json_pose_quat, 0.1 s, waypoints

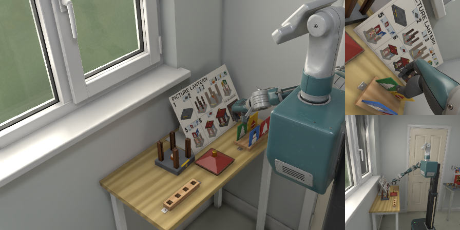R 503 -442 123, 7 -34 -94, 100 -2 8, 22, tips 15 28 125, 24 65 126, 6 66 125, -10 40 66, -21 39 59. Base. Camera -240 871 1192, 54 -62 -57, -77 -64 -5
{"arm": {"position": [0.503, -0.442, 0.123], "rotation": [0.148, 0.709, 0.683, -0.093], "gripper": 0.022, "thumb": [0.015, 0.028, 0.125], "index": [0.024, 0.065, 0.126], "middle": [0.006, 0.066, 0.125], "ring": [-0.010, 0.040, 0.066], "little": [-0.021, 0.039, 0.059]}, "base": [0.000, 0.000, 0.000]}

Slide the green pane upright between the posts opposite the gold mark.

{"arm": {"position": [0.501, -0.448, 0.096], "rotation": [0.150, 0.710, 0.682, -0.094], "gripper": 0.021, "middle": [0.006, 0.066, 0.126], "little": [-0.021, 0.039, 0.060]}, "base": [0.000, -0.001, 0.000]}
